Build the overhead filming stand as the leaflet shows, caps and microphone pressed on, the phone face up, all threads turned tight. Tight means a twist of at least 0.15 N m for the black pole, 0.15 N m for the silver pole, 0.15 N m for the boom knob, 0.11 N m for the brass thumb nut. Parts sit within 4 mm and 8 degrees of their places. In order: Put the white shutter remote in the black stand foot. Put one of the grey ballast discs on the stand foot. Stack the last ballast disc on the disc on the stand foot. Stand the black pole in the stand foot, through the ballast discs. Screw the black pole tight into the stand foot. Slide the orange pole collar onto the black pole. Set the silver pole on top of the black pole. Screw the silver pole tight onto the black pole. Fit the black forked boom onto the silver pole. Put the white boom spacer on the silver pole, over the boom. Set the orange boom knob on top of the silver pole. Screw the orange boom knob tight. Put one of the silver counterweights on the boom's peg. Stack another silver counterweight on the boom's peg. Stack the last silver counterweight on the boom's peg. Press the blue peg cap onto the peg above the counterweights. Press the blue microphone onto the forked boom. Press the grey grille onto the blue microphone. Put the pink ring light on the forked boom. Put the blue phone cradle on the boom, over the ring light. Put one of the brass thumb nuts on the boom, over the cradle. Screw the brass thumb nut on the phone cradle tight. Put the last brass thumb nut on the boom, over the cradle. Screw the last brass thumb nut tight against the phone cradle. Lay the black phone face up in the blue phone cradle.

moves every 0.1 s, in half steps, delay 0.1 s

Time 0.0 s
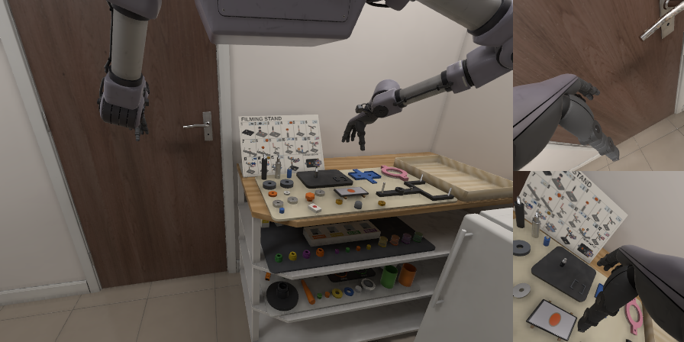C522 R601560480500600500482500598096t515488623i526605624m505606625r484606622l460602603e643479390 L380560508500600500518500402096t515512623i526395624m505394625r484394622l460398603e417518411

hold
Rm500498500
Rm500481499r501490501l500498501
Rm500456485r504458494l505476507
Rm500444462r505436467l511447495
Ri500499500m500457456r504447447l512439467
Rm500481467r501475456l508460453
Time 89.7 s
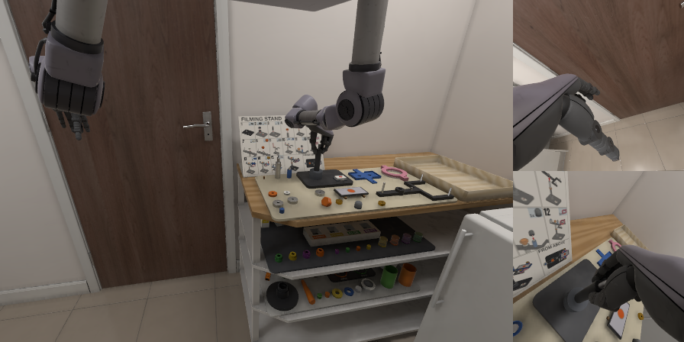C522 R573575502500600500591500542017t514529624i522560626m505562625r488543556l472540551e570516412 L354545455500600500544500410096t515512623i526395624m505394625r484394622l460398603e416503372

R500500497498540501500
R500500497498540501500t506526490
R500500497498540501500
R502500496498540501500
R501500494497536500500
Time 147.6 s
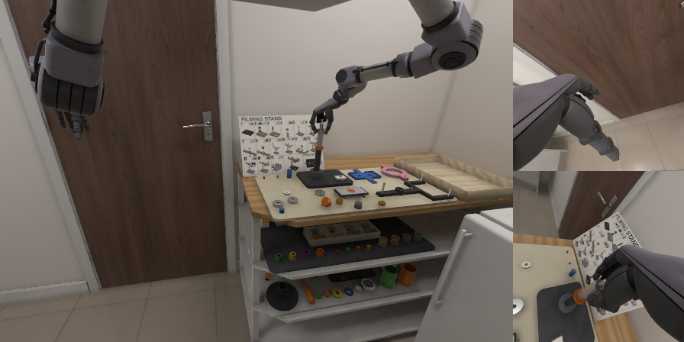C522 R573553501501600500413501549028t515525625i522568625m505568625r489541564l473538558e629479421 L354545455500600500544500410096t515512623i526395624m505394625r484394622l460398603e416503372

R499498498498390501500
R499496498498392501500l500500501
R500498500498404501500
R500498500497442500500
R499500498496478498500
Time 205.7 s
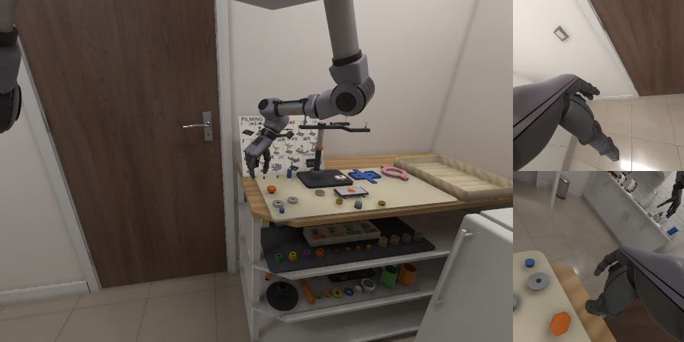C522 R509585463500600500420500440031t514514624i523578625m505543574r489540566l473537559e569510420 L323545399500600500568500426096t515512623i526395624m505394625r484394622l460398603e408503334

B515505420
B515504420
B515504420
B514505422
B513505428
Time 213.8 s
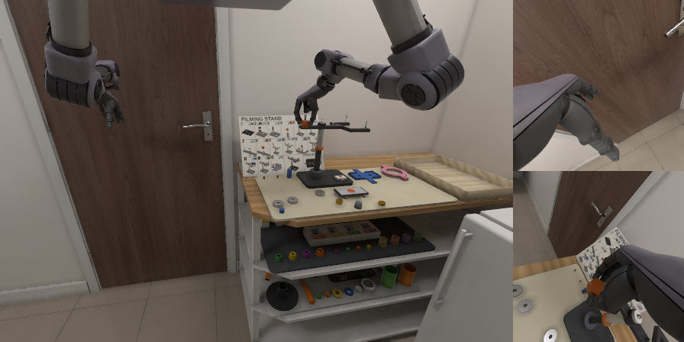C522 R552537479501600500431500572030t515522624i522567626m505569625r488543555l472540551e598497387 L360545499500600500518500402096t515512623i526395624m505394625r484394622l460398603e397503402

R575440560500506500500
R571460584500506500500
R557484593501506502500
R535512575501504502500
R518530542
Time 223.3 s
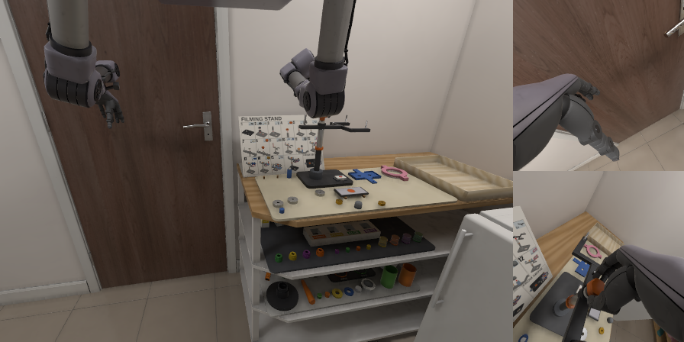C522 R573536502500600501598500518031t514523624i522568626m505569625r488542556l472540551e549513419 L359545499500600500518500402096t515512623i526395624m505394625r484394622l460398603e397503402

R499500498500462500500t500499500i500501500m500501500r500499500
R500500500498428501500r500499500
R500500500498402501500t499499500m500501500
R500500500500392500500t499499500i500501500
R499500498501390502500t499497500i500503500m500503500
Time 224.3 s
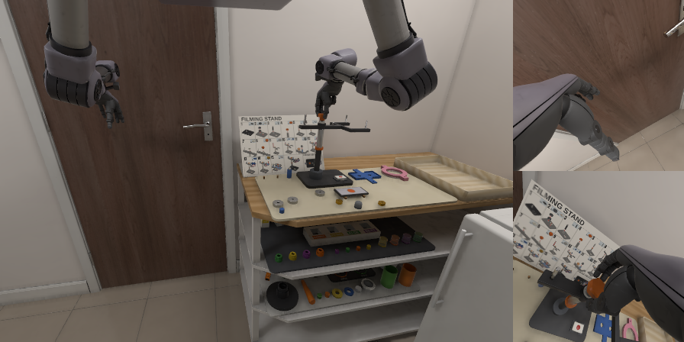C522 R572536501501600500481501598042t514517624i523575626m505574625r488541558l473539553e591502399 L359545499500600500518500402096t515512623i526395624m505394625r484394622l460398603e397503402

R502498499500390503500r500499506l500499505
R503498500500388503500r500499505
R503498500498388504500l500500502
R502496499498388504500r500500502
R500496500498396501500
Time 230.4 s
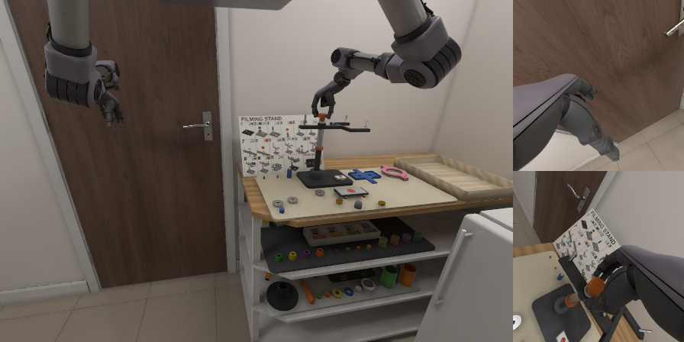C522 R573536501502600499421502562041t515518625i523575626m505574625r489541564l473538558e605489408 L359545499500600500518500402096t515512623i526395624m505394625r484394622l460398603e397503402

R500496500500390503500
R500496500500392503500
R497498500500406503500l500500501
R497498500498442501500
R499498498497476500500
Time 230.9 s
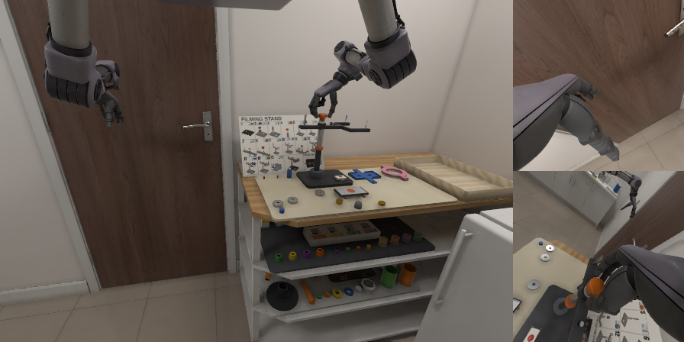C522 R573536501500600501401500485041t515518625i523575626m505574625r489540566l473538560e592492428 L359545499500600500518500402096t515512623i526395624m505394625r484394622l460398603e397503402

hold
R500500500
hold
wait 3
R498500501
hold
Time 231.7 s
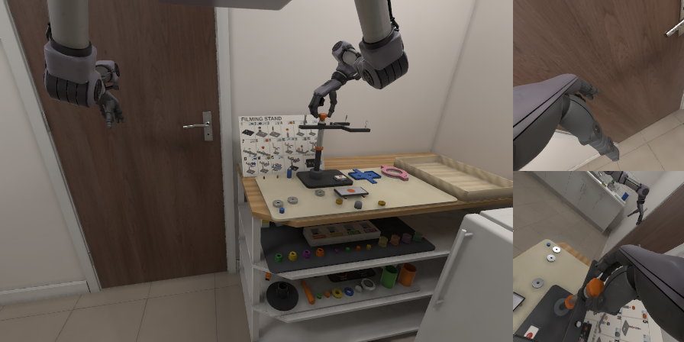C522 R573536501500600500402500482041t515518625i523575626m505574625r489540566l473538560e591492429 L359545499500600500518500402096t515512623i526395624m505394625r484394622l460398603e397503402

hold
hold
Rt500504500i500495500m500496500
Rt500506500i499493500m500495500
Ri499493500m500495500
R500500500t500500499i499493500m500495500
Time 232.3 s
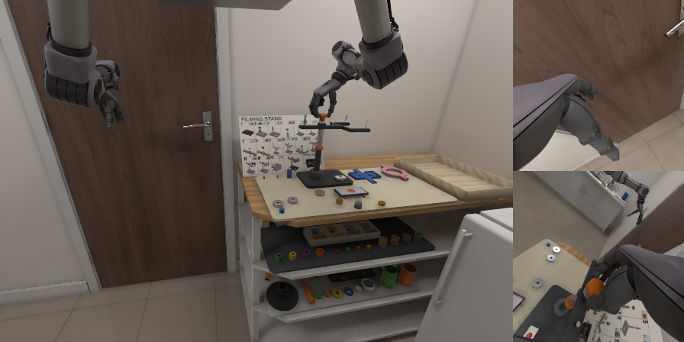C522 R573536501500600500402500482035t515520625i523570626m505571625r489540566l473538560e591492429 L359545499500600500518500402096t515512623i526395624m505394625r484394622l460398603e397503402

Ri500497499m500495500
Ri500498499m500498500
Rt500508499i500496499m500499499l500500499
Rt501513499i499494499m500498499r500500498l500500497
Rt501515498i499492498m500496498r500500497
Rm500495498
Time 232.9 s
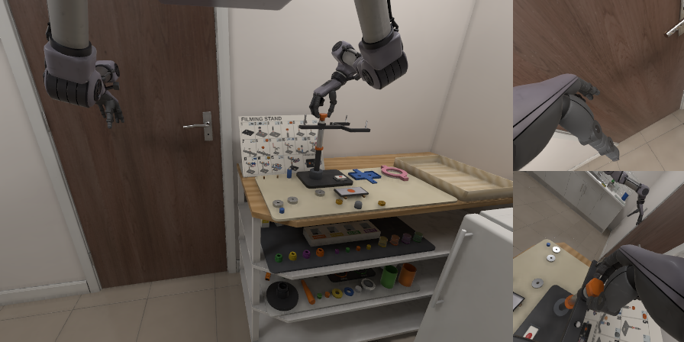C522 R573536501500600500402500482032t515521624i522568626m505568625r489540565l473538559e591492429 L359545499500600500518500402096t515512623i526395624m505394625r484394622l460398603e397503402

R500500500500522500500r500500497l500500498
R500500500500558500500r500500497l500500498
R501500502500588500500l500500498
R500500503500604500500r500500497l500500498
R500500503503608500500
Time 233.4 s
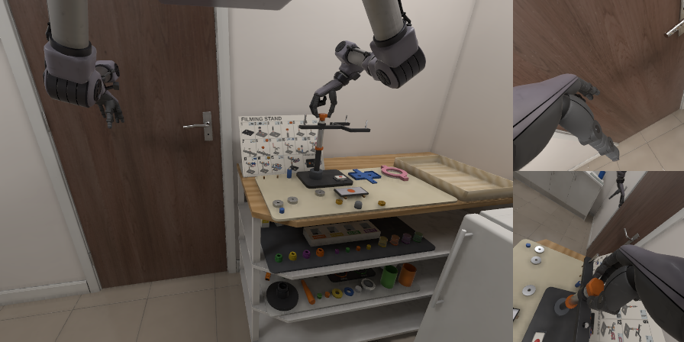C522 R573536501501600499404501528031t514522624i522568626m505568625r489540560l473538555e602490415 L359545499500600500518500402096t515512623i526395624m505394625r484394622l460398603e397503402

R498500501503614500500i499491498r500501497l500501498
R498500501503610500500
R500500503503612500500
R501500502503612500500i499492498r500501499l500501498
R501500502502612499500
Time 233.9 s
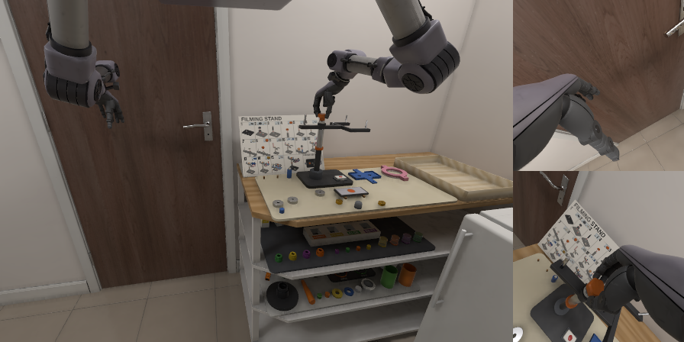C522 R573536502500600499463501593031t514522624i522568626m505568625r488541557l473539553e600495401 L359545499500600500518500402096t515512623i526395624m505394625r484394622l460398603e397503402

R501500502500612497500
R501500502499616498500r500501499l500501499
R501500502499614498500
R501500502499612498500
R500500500497608497500
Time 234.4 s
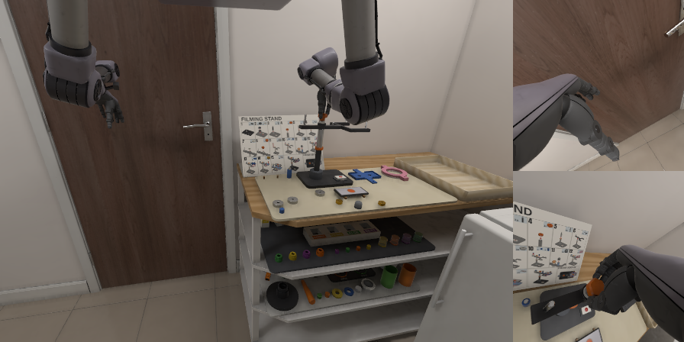C522 R573536502498600500568501573031t514521624i522567626m505568625r488543556l472540551e560514408 L359545499500600500518500402096t515512623i526395624m505394625r484394622l460398603e397503402

R500500500497604497500
R499500498497576497500
R499500498499540498500t504513497
hold
Rt504511498i499493499m500496499
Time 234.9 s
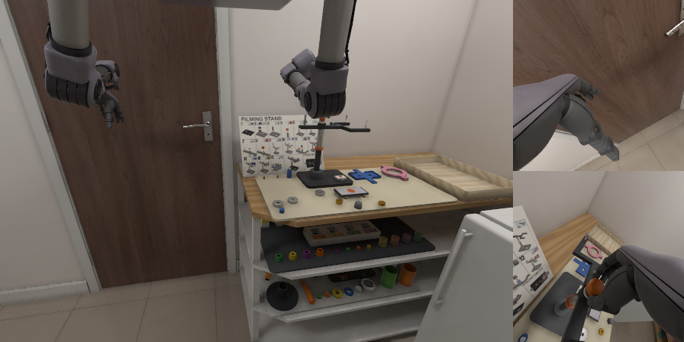C522 R573536502500600501598500518031t514522624i522567626m505568625r488543556l472540551e549513419 L359545499500600500518500402096t515512623i526395624m505394625r484394622l460398603e397503402

Rt502509499i499494499
Rt501505499i500497499m500498499
Rt499500500i500500499m500499500
R498500501500478500500m500501500
R498500501500442500500t500499500i500501500
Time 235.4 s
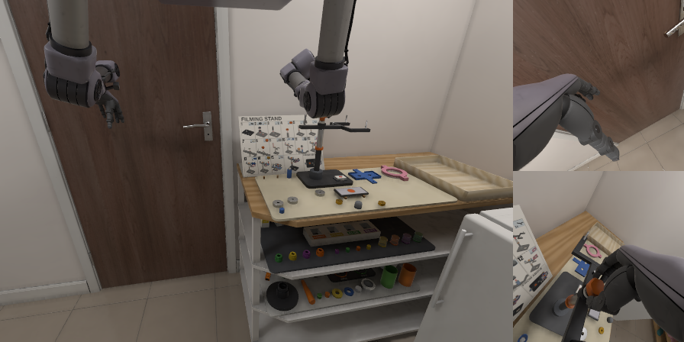C522 R573536502500600500597500523034t515520624i522569625m505569625r488543556l472540551e550513418 L359545499500600500518500402096t515512623i526395624m505394625r484394622l460398603e397503402

R500500500500412500500m500501500
R500500500500398500500t500498500i500501500m500501500
R497500500500392500500t500496500i500503500m500504500
R499498498500388500500t500496500
R499498498501386502500t500498500i500504500r500499503l500499502
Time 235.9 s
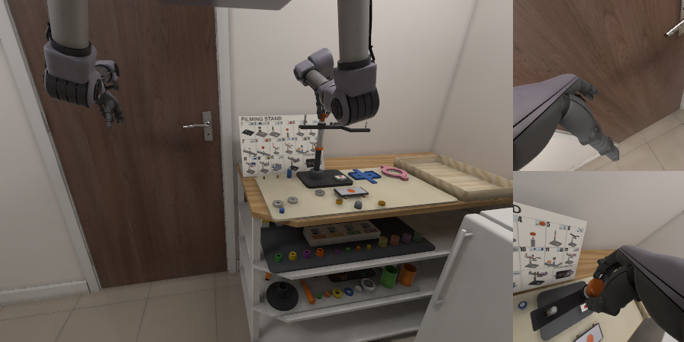C522 R573536502501600499542500591040t515517624i523572626m505573625r488543556l472540551e571512402 L359545499500600500518500402096t515512623i526395624m505394625r484394622l460398603e397503402

R499498498501386502500t500501500i500503500m500502500r500498506l501498505
R499500498500386503500t500502500r500497507l501497506
R500500497500388503500t500502500r500499506l500498506
R503498497500388503500r500500504
R502498499500388503500r500500503l500500503
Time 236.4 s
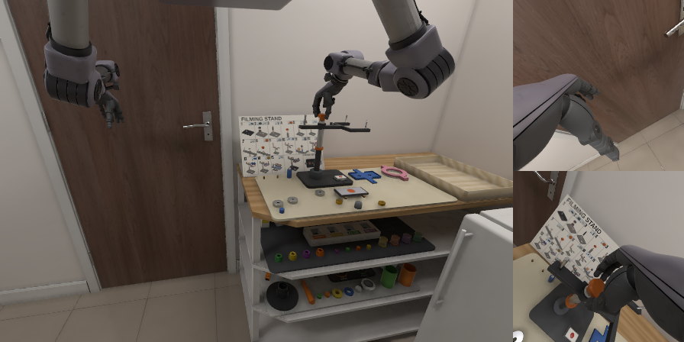C522 R572537501501600500452501588041t515518624i523575626m505575625r489540563l473537557e599496400 L359545499500600500518500402096t515512623i526395624m505394625r484394622l460398603e397503402

R501498502500390503500
R501498502500388503500
R502496499498390501500
R500496500497396503500
R499498498497422503500
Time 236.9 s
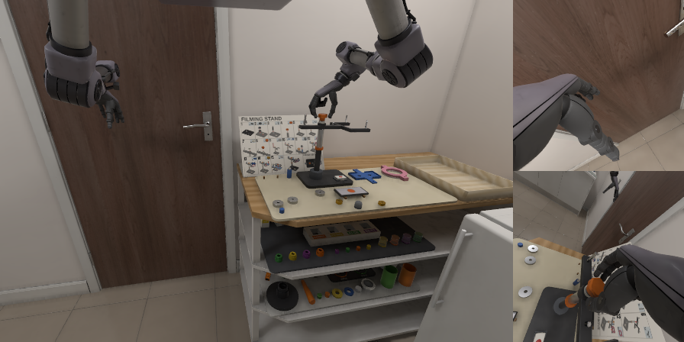C522 R573536501501600501400500509041t515518624i523575626m505575625r489540566l473537559e599491419 L359545499500600500518500402096t515512623i526395624m505394625r484394622l460398603e397503402

R500498500497460500500
hold
R500500500
hold
Rt500504500i500496500m500496500
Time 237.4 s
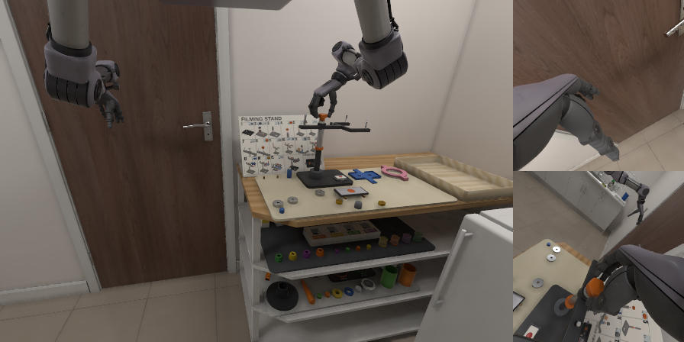C522 R573536501500600500402500482041t515518624i523575626m505575625r489540566l473537559e591492429 L359545499500600500518500402096t515512623i526395624m505394625r484394622l460398603e397503402

Rt500505500i499494500m500495500
Rt500505500m500495500
Rt500499500i499494500m500495500
Rt500499500i499494500m500495500
Ri500499500m500495500
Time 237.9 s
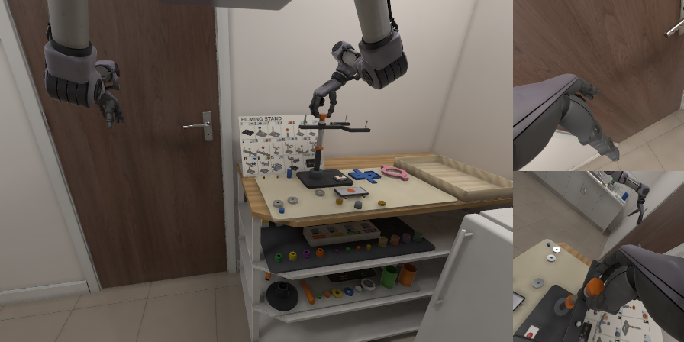C522 R573536501500600500402500482034t515519625i522568626m505568626r489540566l473537559e590492429 L359545499500600500518500402096t515512623i526395624m505394625r484394622l460398603e397503402

Rt500506499i500498499m500499499
Rt501512498i500497499m500499499r500501498l500501498
Rt501513497i500495498m500497498r500500497l500500497
Rt501512498
R500500500500522500500i499494498m500495498r500500497l500500498
R500500500500558500500r500500497l500500498
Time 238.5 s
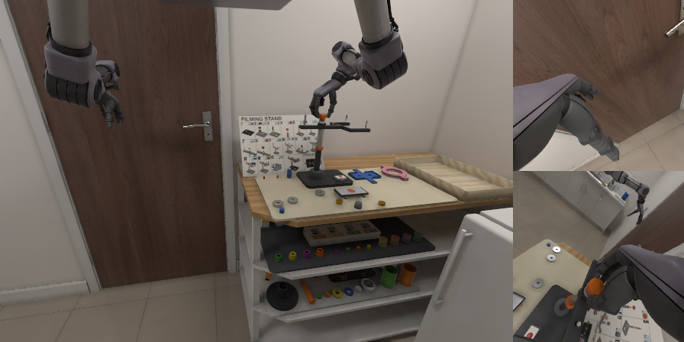C522 R573536501500600500401500484031t515522624i522568625m505568625r489540563l473537557e592492428 L359545499500600500518500402096t515512623i526395624m505394625r484394622l460398603e397503402

R500500500500588500500t500512498l500500498
R501500502502604499500t501512498i499493499m500494498r500500497l500500498
R501500502503612500500l500501498
R498500501503612500500r500501497l500501498
R498500501503612500500l500501498
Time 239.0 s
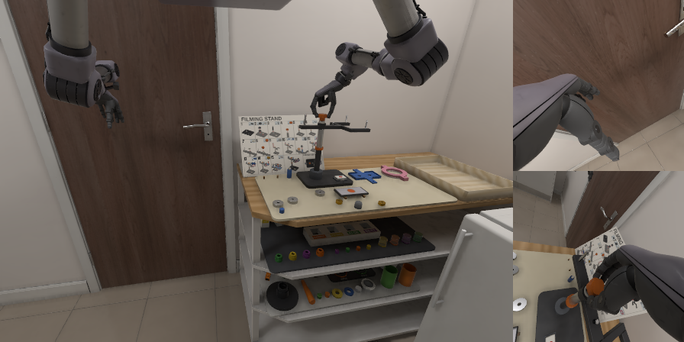C522 R573536501501600499417501556031t515522624i522568625m505569625r489540559l473538554e604489410 L359545499500600500518500402096t515512623i526395624m505394625r484394622l460398603e397503402

R500500503503612500500
R501500502503612500500r500501499l500501498
R501500502502614499500
R501500502500612497500
R501500502500614497500r500501499l500501500
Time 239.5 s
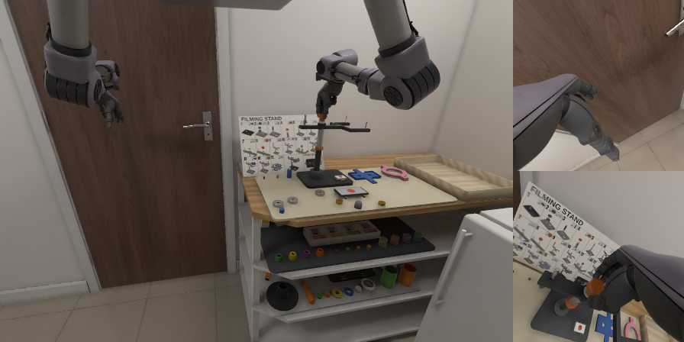C522 R573536502499600500503500600031t514522624i522568626m505568625r488542557l472539551e588504399 L359545499500600500518500402096t515512623i526395624m505394625r484394622l460398603e397503402

R501500502500612497500
R502500499499612498500
R502500499499610498500
R500500500497604497500
R499500498497578497500
